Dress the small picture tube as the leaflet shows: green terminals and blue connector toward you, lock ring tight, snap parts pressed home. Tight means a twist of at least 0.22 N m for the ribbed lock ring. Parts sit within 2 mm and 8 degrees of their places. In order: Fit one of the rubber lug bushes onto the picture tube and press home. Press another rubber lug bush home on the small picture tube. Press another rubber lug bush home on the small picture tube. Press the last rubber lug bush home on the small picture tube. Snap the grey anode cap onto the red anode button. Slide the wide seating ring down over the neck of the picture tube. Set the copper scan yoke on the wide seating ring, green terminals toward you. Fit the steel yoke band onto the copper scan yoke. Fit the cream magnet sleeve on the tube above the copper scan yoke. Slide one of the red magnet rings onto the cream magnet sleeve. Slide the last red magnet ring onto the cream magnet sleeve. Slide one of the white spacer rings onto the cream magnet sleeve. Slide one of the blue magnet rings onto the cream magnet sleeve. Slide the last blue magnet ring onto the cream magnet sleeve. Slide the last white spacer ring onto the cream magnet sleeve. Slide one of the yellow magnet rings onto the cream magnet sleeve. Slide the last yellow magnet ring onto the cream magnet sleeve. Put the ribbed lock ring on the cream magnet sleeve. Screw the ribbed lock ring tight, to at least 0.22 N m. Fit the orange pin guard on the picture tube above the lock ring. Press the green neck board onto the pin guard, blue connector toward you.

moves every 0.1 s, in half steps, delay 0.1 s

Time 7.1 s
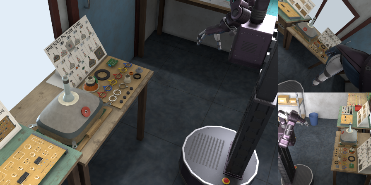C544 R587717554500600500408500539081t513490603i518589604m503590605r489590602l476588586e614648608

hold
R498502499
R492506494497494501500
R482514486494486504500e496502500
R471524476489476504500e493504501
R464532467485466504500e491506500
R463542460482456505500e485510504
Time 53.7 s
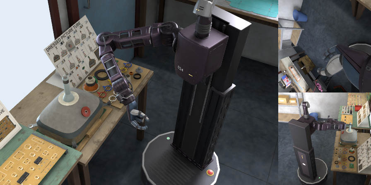C544 R516771483580501440482596477030t512518605i520560605m505560605r491534555l482532550e469734578

R472420479512554409500e500488524
R455426478515558408500e500490529
R441440480516560409500e502496529
R428454485518562410500e503494528
R418472492523564409500
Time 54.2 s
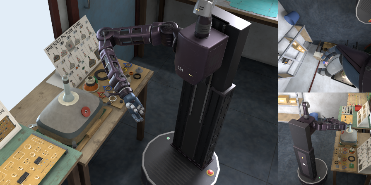C544 R505753477529466410544588481030t512518605i520560605m505560605r491534555l482532550e469731584

R415490499527564414500
R417508509530564413500
R421524520533562416500e505494528
R432538529536560420500e505496528
R444548538539556423500e505494528
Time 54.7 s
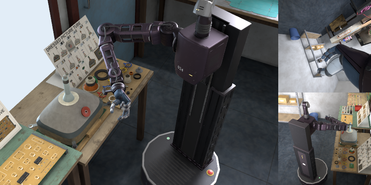C544 R481756480457499410581543460030t512518605i520560605m505560605r491534555l482532550e470729591

R459554548540554424500e505492524
R474558554542550425500e505490524
R489558559542546429500e505494522
R504554561541540433500e505492522
R517552565542536435500e505492522
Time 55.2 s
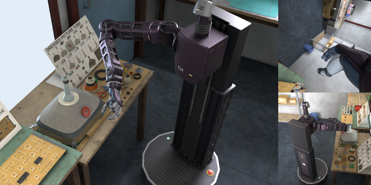C544 R474771494442557441576512436030t512518605i520560605m505560605r491534555l482532550e471727597

R527542562541532437500e504490519
R536536562539528441500
R540526557537524446500
R543520552534520452500
R543512545531518455500
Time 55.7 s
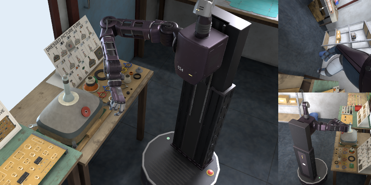C544 R481780509466590473564501423030t512518605i520560605m505560605r491534555l482532550e472725601

R542508543527514459500
R538502537524510465500
R535500531519508471500
R529496524517506477500
R524496519513506482500
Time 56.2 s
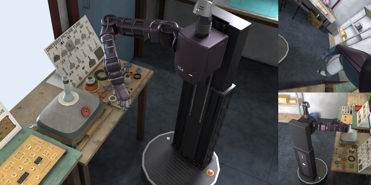C544 R491781518492600494556499417030t512518605i520560605m505560605r491534555l482532550e473724603

R517496512510504487500
R510498507
hold
hold
hold
B501501499
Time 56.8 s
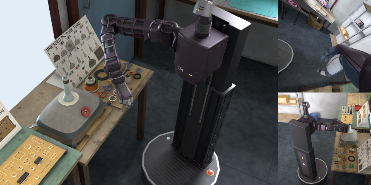C544 R494781521500600500554500416030t512518605i520560605m505560605r491534555l482532550e473724604

B504503494
B509508485
B515513475
B520518466
B526522457
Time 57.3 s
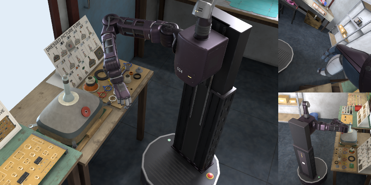C544 R491781520500600500548500412030t512518605i520560605m505560605r491534555l482532550e475724603

B532526448
B537530440
R500502496501500498500 B541533434
B544535429
B548537423
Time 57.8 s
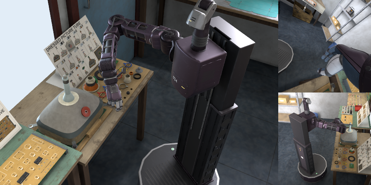C544 R482781517500600500531500405030t512518605i520560605m505560605r491534555l482532550e482724602

B550539419
B552540417
B553541416
B553541417
B552540417
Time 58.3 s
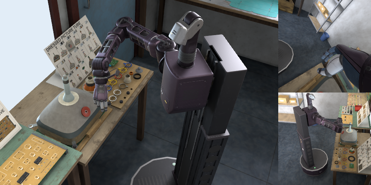C544 R467781516500600500501500400030t512518605i520560605m505560605r491534555l482532550e491724598

R500500500 B551539418
B549538421
B547537426
B543534431
B539531437
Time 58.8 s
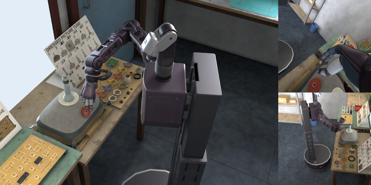C544 R452781519500600500473500404030t512518605i520560605m505560605r491534555l482532550e499724591

B534528444
B529524453
B524520460
B518516469
B512511480
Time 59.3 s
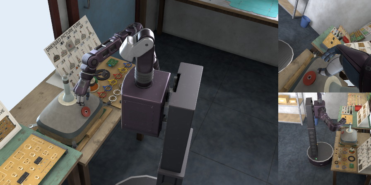C544 R444781524500600500456500410030t512518605i520560605m505560605r491534555l482532550e504724585

B506505490
hold
hold
hold
hold
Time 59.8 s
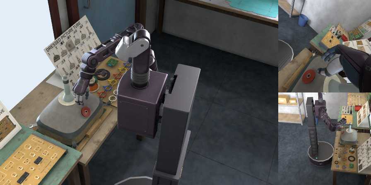C544 R443781525500600499454500411030t512518605i520560605m505560605r491534555l482532550e504724584

hold
hold
hold
R508504508
R515512515500498500500
